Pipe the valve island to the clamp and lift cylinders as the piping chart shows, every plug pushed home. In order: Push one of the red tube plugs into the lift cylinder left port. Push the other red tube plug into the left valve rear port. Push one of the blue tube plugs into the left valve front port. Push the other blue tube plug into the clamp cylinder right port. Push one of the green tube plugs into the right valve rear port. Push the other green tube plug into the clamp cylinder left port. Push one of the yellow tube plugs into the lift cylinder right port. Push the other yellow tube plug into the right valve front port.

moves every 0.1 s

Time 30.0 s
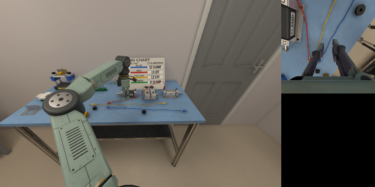C534 R470599383498599490539491408025e433553309

B541535499
B536531499
B528524500
B518516500
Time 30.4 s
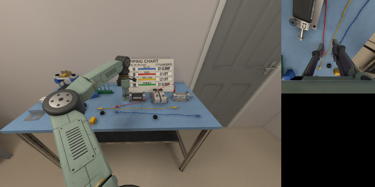C534 R470600383499599490539491408025e436553307

B507506500
hold
hold
hold
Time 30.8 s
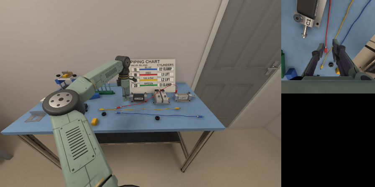C534 R470599383498599490539491408025e436553308

hold
hold
hold
R480513495496503500500
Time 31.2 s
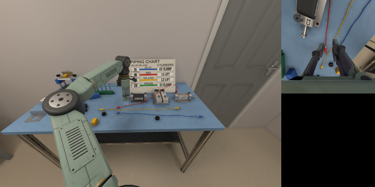C534 R470599383498599489539491408025e436553308

R464525490493506501500
R469521492494505501500
R489507497
hold
